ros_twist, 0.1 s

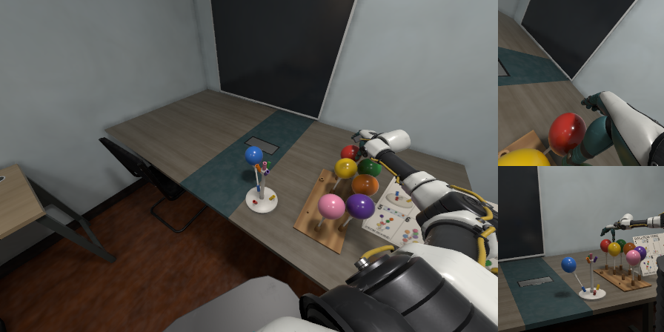R 438 -775 265, 29 -19 -94, 77 -54 34, 96, tips 15 -12 123, 21 105 124, 4 106 125, -13 107 122, -27 101 104. Base. Camera 71 -42 750, 66 -30 -69, -42 -91 0

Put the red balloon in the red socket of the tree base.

twist: {linear: {x: 0.010, y: -0.002, z: -0.025}, angular: {x: 0.00, y: 0.00, z: 0.00}}
gripper: {position: 0.096}
thumb: {thumb_x: 0.000, thumb_y: 0.000, thumb_z: 0.000}
index: {index_x: 0.000, index_y: 0.000, index_z: 0.000}
middle: {middle_x: 0.000, middle_y: 0.000, middle_z: 0.000}
ring: {ring_x: 0.000, ring_y: 0.000, ring_z: 0.000}
little: {little_x: 0.000, little_y: 0.000, little_z: 0.000}
cmd_vel: {linear: {x: 0.000, y: 0.000}, angular: {z: 0.00}}
